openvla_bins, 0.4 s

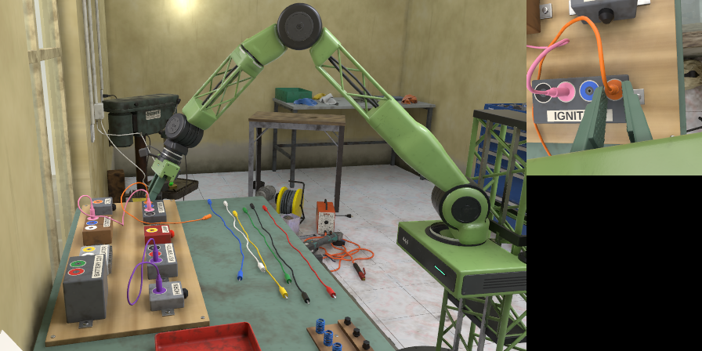R -355 76 1477, -47 88 3, -43 -25 87, 21. Base. Camera 1374, 2 -96 -27

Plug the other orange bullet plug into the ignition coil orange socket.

133 120 128 129 128 127 53 128 128 128
